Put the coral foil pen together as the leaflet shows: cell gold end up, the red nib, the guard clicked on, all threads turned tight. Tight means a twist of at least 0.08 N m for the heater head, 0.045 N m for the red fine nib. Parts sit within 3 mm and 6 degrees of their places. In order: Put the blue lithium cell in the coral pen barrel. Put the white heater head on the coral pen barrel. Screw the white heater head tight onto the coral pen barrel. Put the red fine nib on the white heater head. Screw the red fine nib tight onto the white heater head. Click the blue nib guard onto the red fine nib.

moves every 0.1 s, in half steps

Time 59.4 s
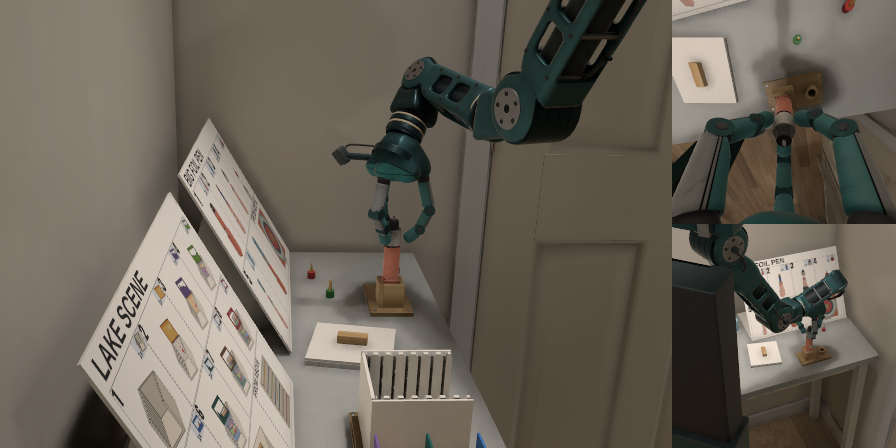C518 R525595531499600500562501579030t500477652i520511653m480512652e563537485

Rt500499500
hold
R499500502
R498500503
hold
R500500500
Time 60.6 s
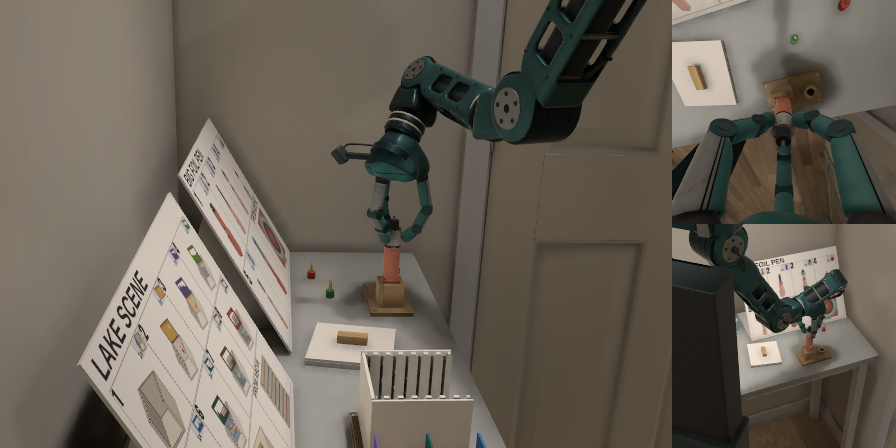C518 R525595531500600500564500577024t500479652i517510653m483510653e563537485

R500500500500554500500t500502499i498499499m503498499
R501502498500592500500t500505497i493496496m508496496
R501502498500612500500t500509495i488493493m513493493
R501500498500616500500t500510495i487492492m513492492
R500500500500616500500i487493493m513493493
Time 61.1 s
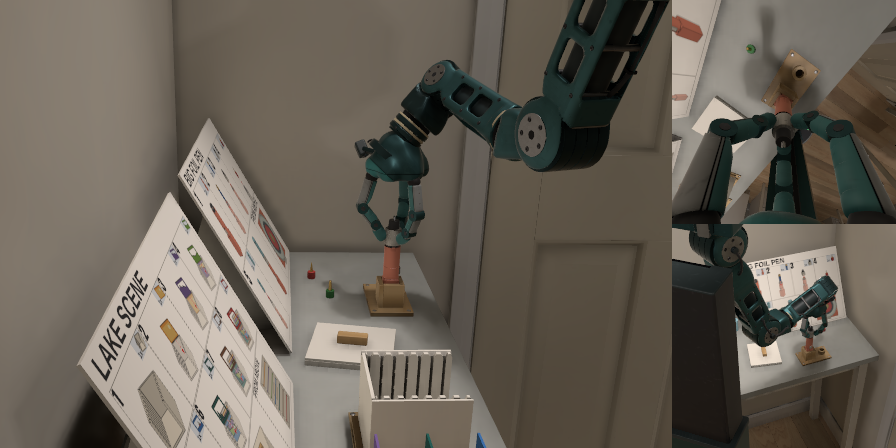C518 R525595531500600499600500500020t500481652i515509652m484509652e568543473

R500500500502614501500
R498500499503614499500
R498498499502608501500
R497498501502570501500
hold
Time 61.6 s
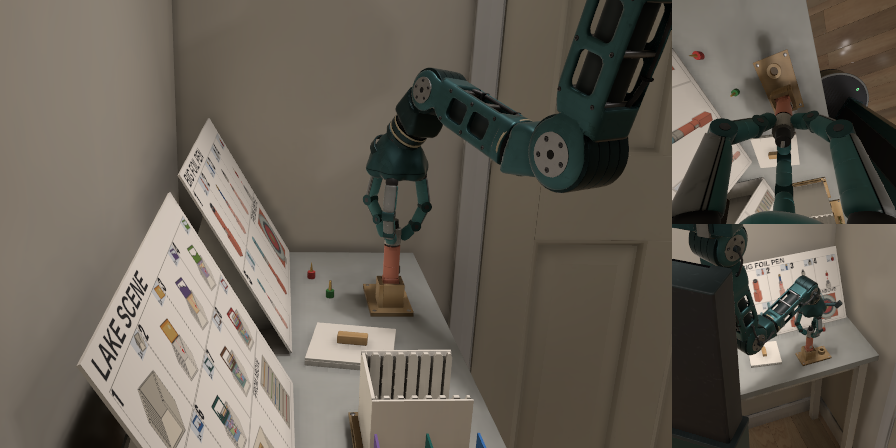C518 R525595532500600500568500427020t500481652i515509652m484509652e570546462

hold
R500500500500500500500
hold
Rt500507497i491494495m509495495
R500500500500498500500t500502499i497498499m503498499
R500500500500496500500t500499500i501500500m499500500
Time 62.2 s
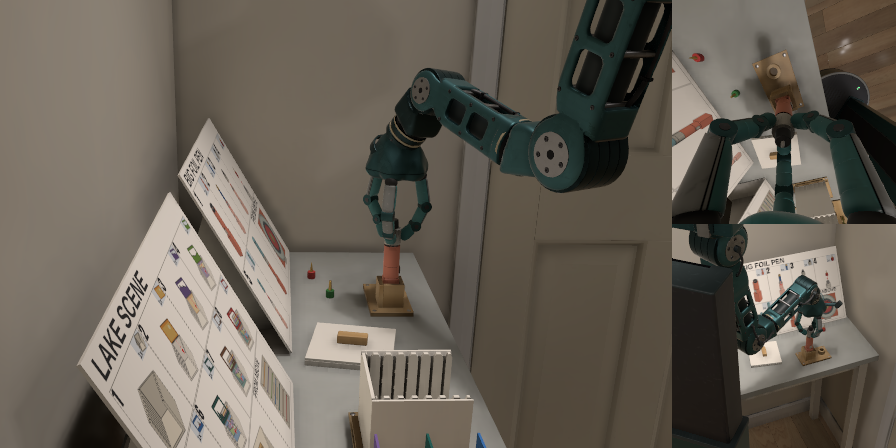C518 R525595532500600500568500427020t500481652i515509652m484509652e570546462

R500500500500492500500t500499500i501501500
R500500500500480500500t500498500i501501500m499501500
R503500499500446500500i501501500m499501500
R503500499500408500500
R500500500500390500500
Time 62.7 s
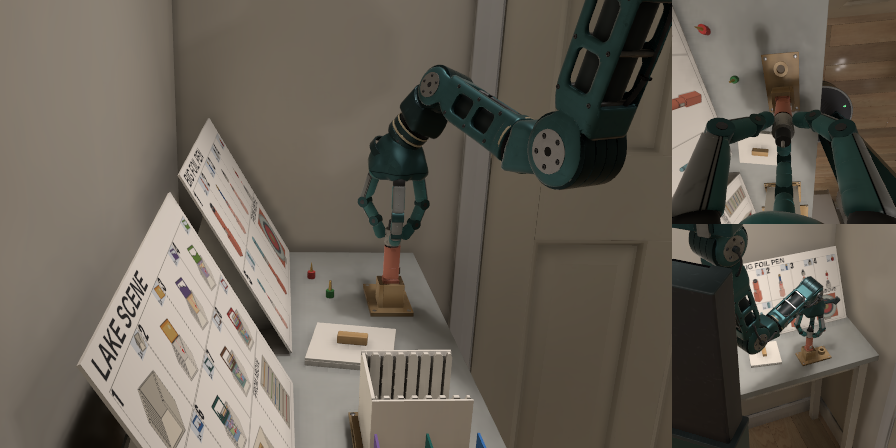C518 R525596531500600500590500457026t500478652i518510652m482510652e570545465

R498500503500384500500
R499500502500384500500i501501500m498501500
R499498502499384502500
R500498500497384501500
R500498500498392499500t500499500i501501500
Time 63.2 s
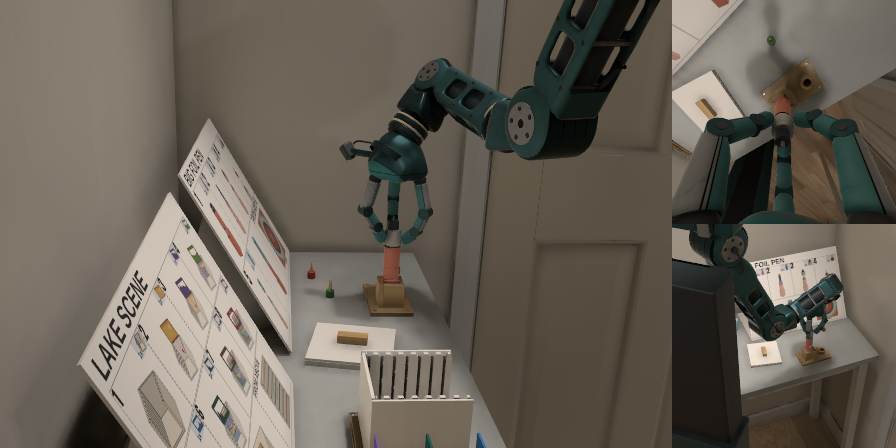C518 R525595531500600501583500556028t500478652i519511652m480511652e566539480

R500500500498430499500
hold
hold
R500498500500500500500
hold
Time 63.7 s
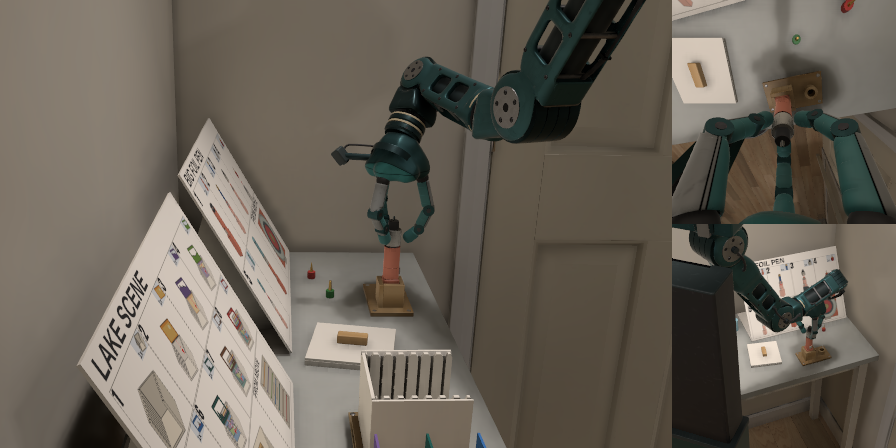C518 R525595531500600500562500579029t500477652i520511652m480512652e563536485

Ri501500500
Rt500501500i498499500m502499500
R500500500500502500500t500504500i496498500m504498500
R500500500500506500500m504498500
R500502500500510500500t500504500i496498500m504497500
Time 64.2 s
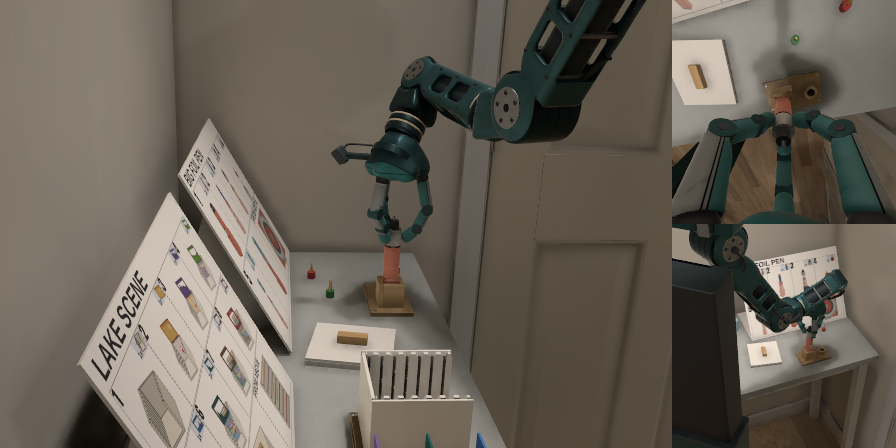C518 R525595532500600500564500577024t500479652i517510652m483510653e563536485

R500502500500518500500t500499500i496498500m501500500
R500502500501554498500t500503499i496497498m505497498
R501502498501592498500t500507497i491495495m510494495
R501500498500612500500t500512495i488493493m514492492
R501500498501616503500
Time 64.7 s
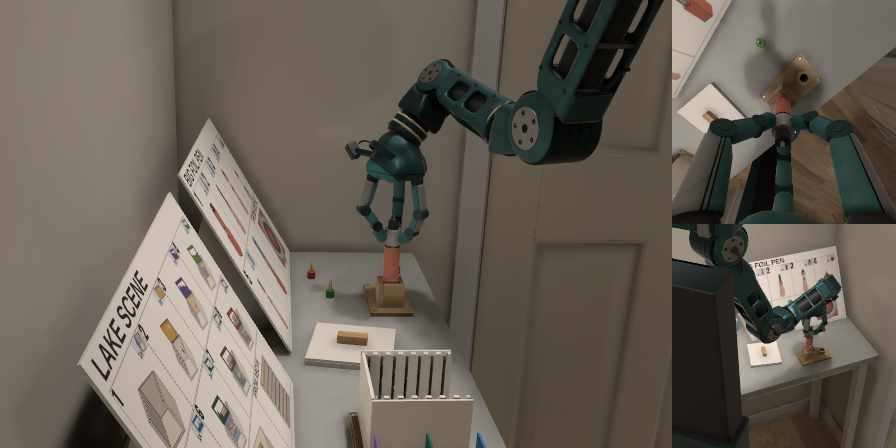C518 R525596532501600500595499531020t500480652i515509652m484509652e567541476

R500500500502614501500
R500500500500614500500t500510496
R498500499500614500500
R498498499502608501500
R498498499502570501500
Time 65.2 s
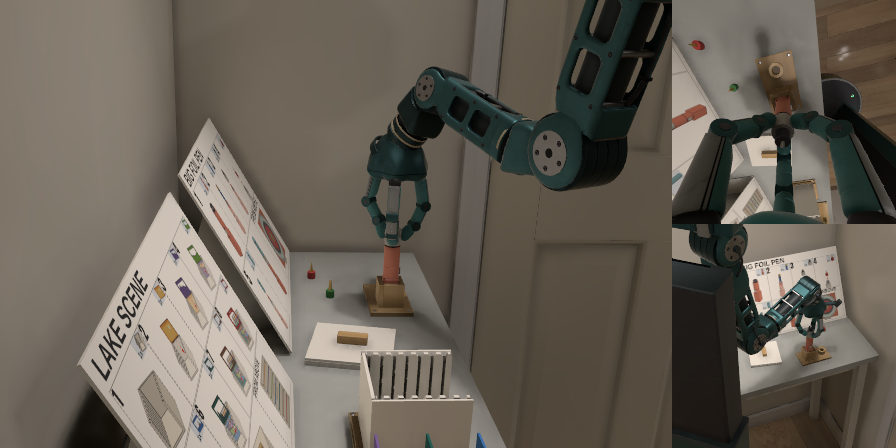C518 R525595532500600500572500430020t500480652i515509652m484509652e570546463

R497498501502528501500
hold
R500500500
hold
Rt500510495i489493494m512492494
R501500498i489493494m512492494
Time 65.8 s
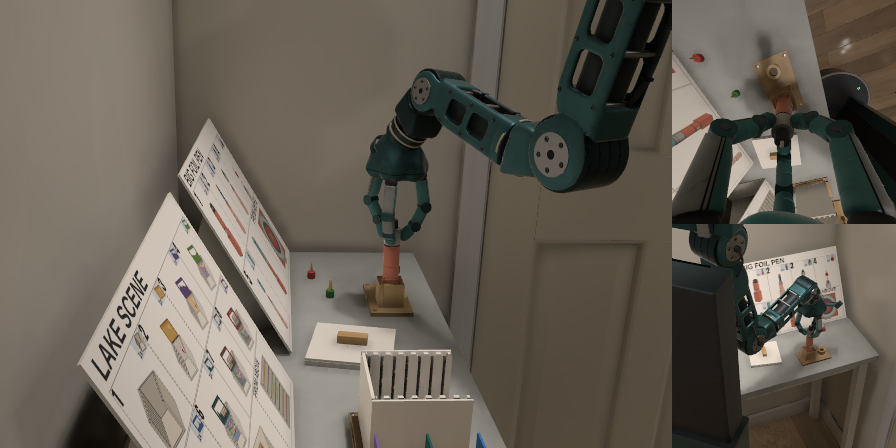C518 R525595532500600500568500427020t500480652i515509652m484509652e570546462

R502500497i489493494m512492494
Ri489493494m512492494
Ri489493494m512491494
Ri489493494m512491493
Ri489493494m512491493
Rt500505498i495496497m506495497
R500500500500498500500t500501500i499500500m500500501
R500500500500494500500t500499500i501500500m499501500
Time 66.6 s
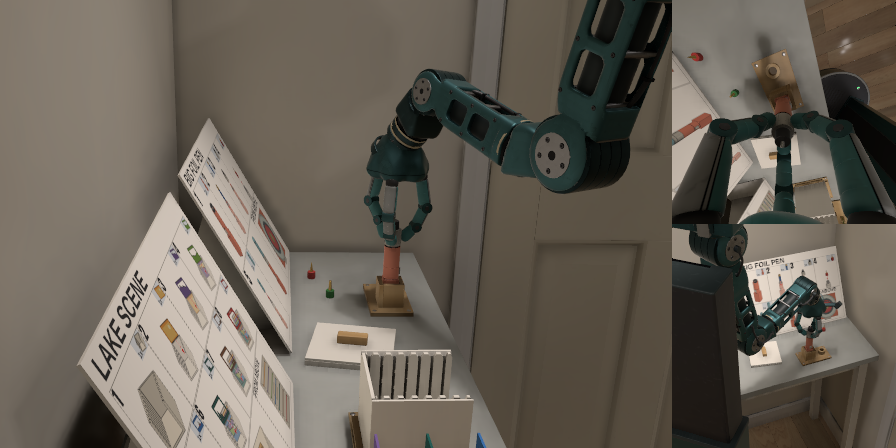C518 R525596531500600500568500427021t500480652i516509652m484509653e571546462

R500500500500488500500t500499500i501501500m499501500
R500500500500464500500t500498499i502501499m498501499
R500500500500426500500
R502500501500396500500i501501500
R501500503500386500500i502501500m499501500
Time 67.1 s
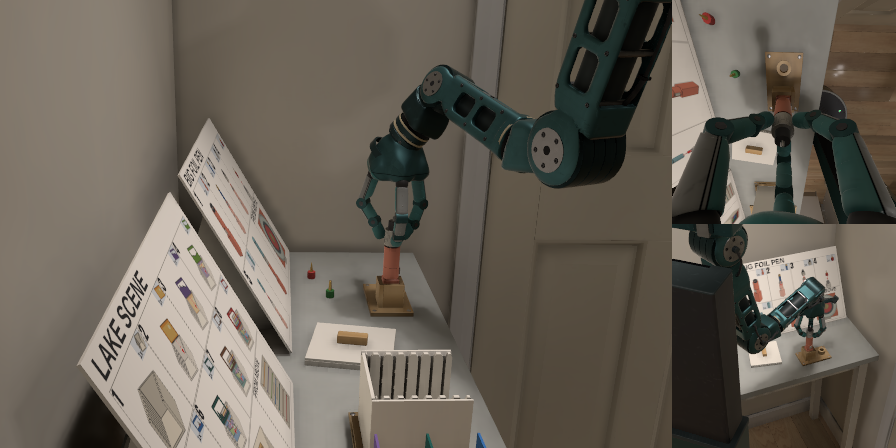C518 R525596531500600500594500467027t500477651i518510651m481511652e570545466

R499500502500384500500
R499500502500384500500
R500500500500384500500t500500501i501501501
R500498500498384499500m499501500
R500498500497410501500
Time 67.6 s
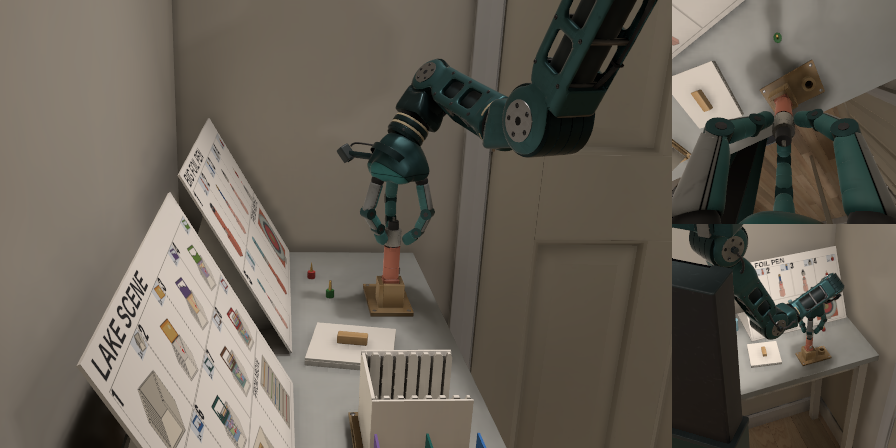C518 R525596531500600501576499565029t500477652i520511652m480511652e565539481

R499498502497454501500t500499500
R500500500
hold
hold
R500500500501502498500t500504500i496497500m504498500
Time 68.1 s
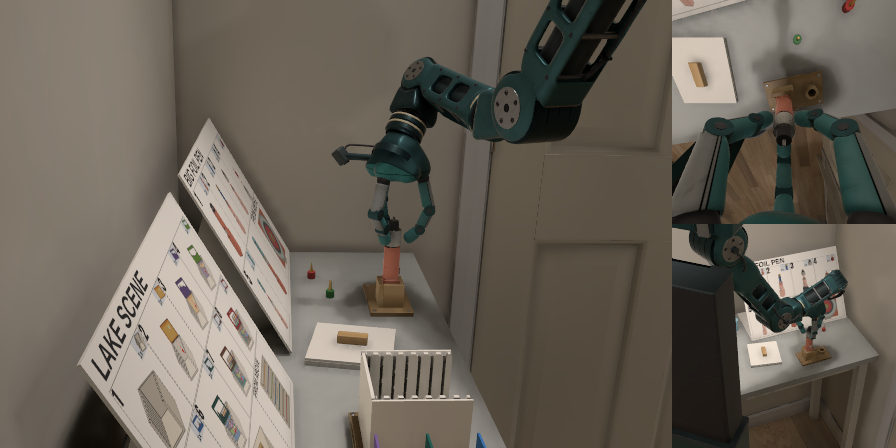C518 R525595531499600500562501579030t500476652i520512653m480512652e563536485

R500502500501504498500
R500502500500510500500t500504500i495497500m504498500
R500500500500520500500t500499500i499500500m504498500
R502500501500554500500t500499500m504498500
R503502499500592500500t500503499i496497498m503498499
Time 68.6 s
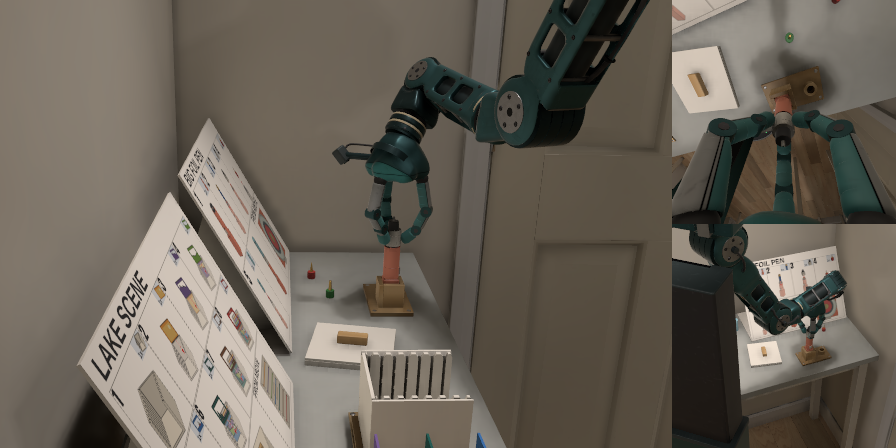C518 R525596531500600500576500565024t500478653i517510653m484509653e564538482

R501500498500612500500t500508497i490494495m507496496
R499500497500616500500t500512495i486492492m511494493
R498500499502614501500t500512495i486492493m512493493
R500500500502614501500
R500500500502616501500
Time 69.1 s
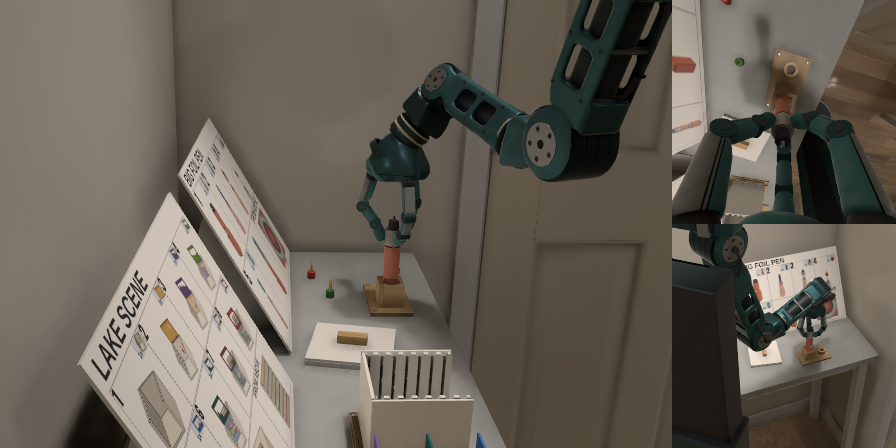C518 R525596531500600499598500480020t500480652i515509652m485509652e570545467

R498498499502608501500
R498498499502568501500
R497498501502528501500
Rt500510496i489493494m509494495
Rt500508497i491494495m507496496
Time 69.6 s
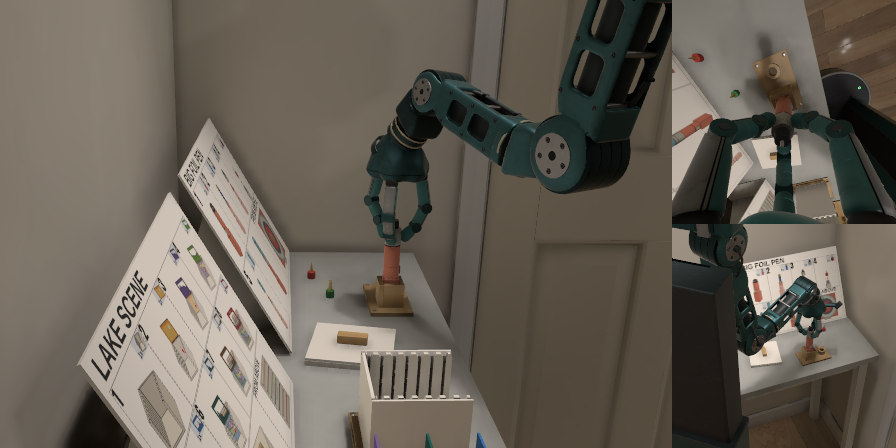C518 R525596531499600500567501426020t500480652i515509652m485509652e571546462

R500500500t500506498i493496497m505497498
R500500500498496499500t500502499i498498499m502499499
R500500500498494499500t500500499i501500500m499500500
R500500500500492500500t500499500
R501500498500482500500t500499500i501501500m499501500
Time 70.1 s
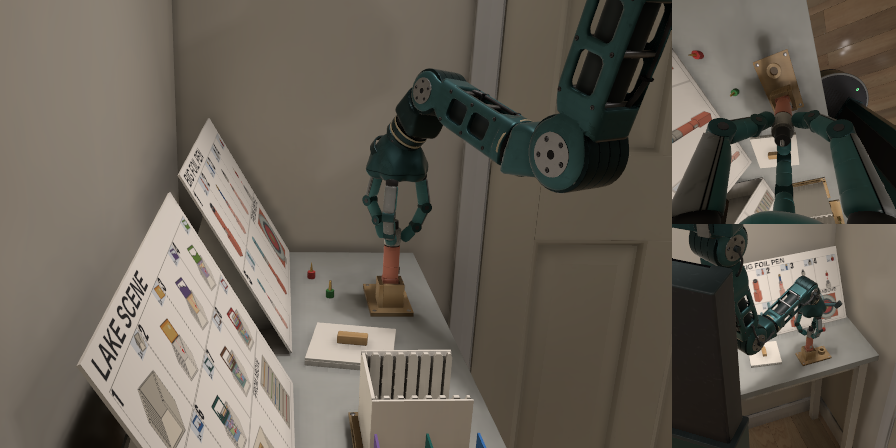C518 R525596531500600500570500429024t500478652i517510653m484509652e571546462

R501500498500446500500t500498500i502501500m498501500
R503500499500408500500
R502500501500388500500
R499500502500386500500t500501500i501501500m499501500
R498500503500384500500t500501500i502501500m498501500
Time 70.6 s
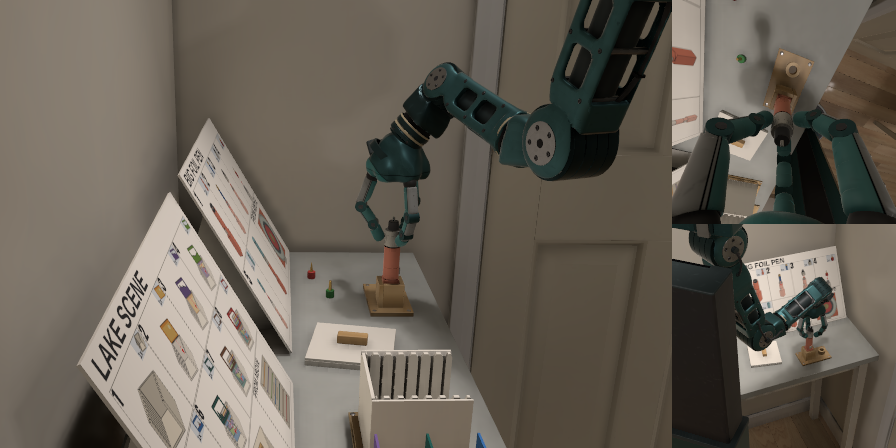C518 R525596531500600500600500497028t500476652i519511653m482511652e569544470

R499500502499384502500
R500500500497384501500
R500500500498392499500t500499500
R500498500498432499500
R498498499498474499500
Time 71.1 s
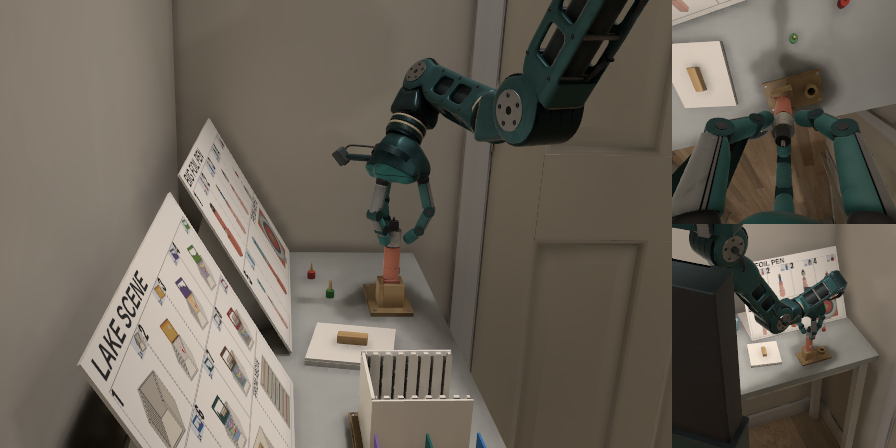C518 R525596531500600500563500577030t500477652i520512653m480511652e563537484

hold
R500500500500500500500
hold
hold
hold
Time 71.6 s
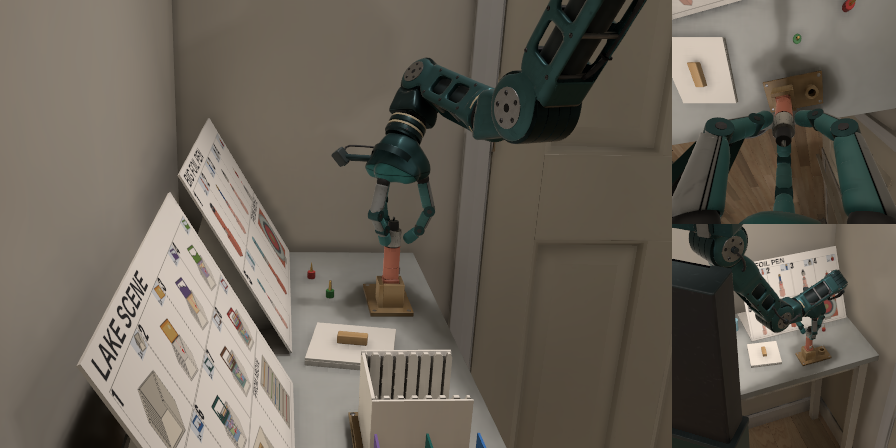C518 R525596531500600500562500579030t500476652i520512653m480511652e563536485

hold
hold
R499498502
hold
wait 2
R500502500500502500500t500505500i495497500m504498500
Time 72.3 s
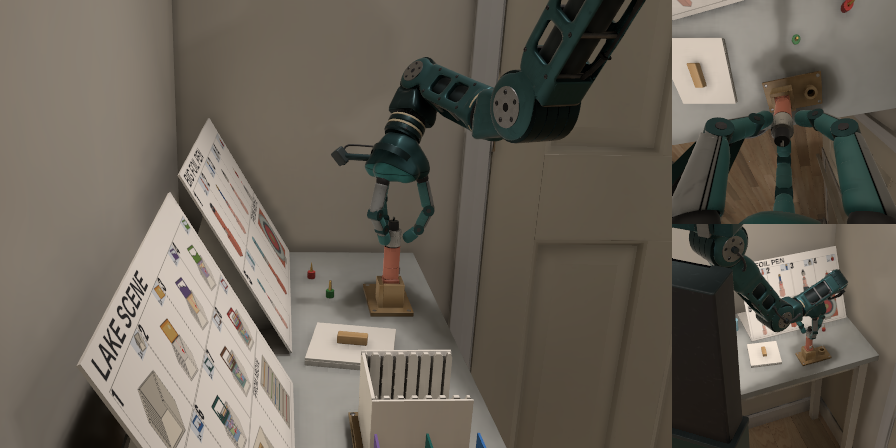C518 R525596532500600500562500579030t500476652i520512653m480511652e563536485

R500502500500504500500
R501500498500508500500t500505500i495497499
R500500500500520500500t500500499i495497499
R500500500500556500500t500503499i495497498m504498499
R500500500500592500500t500507497i491495496m509495496
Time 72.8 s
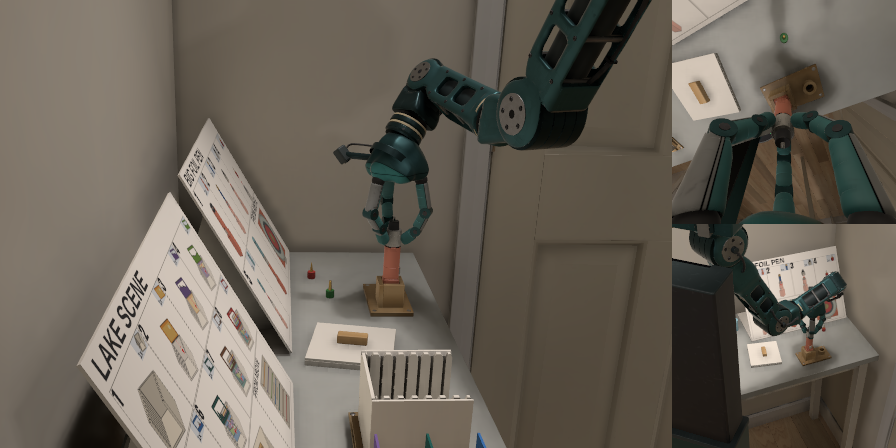C518 R525596532500600500576500565022t500480652i516509653m483510653e564538483

R501500498500610500500t500512495i487493493m514492493
R501500498502614501500m514492492
R501500498502616501500i487493493
R501500498500614500500m513492493
R500500500500614500500
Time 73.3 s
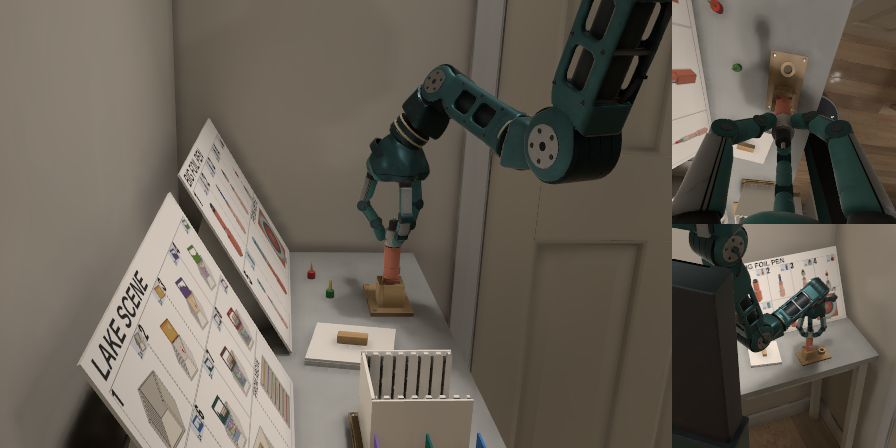C518 R525596531500600499592500460020t500481652i515509652m484509652e570545467

R498498499501608498500
R498498499503570499500
hold
hold
hold
R500500500500498500500t500505498i494496497m506496497
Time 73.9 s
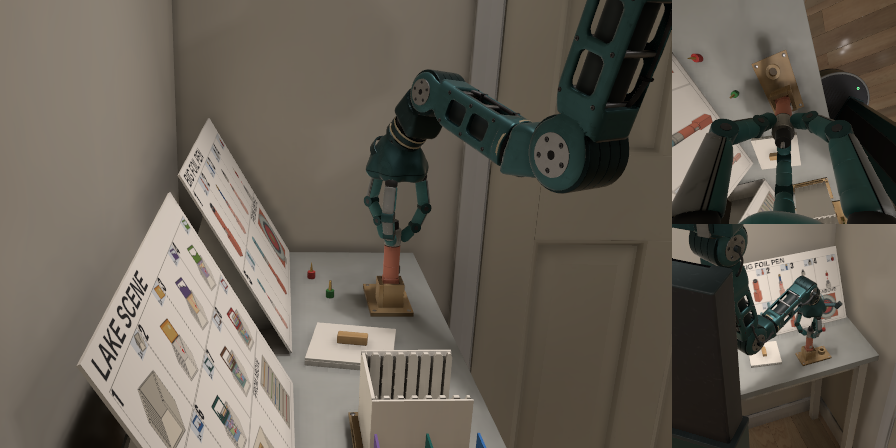C518 R525596531500600500568500426020t500481652i515509652m484509652e570546462

R500500500500496500500t500499500i499500500m501500500
R500500500500492500500i501500500m499500500
R500500500500480500500t500499500i501501500m499501500
R500500500500446500500t500498500i502501500m498501500
R501500498498408499500t500498500
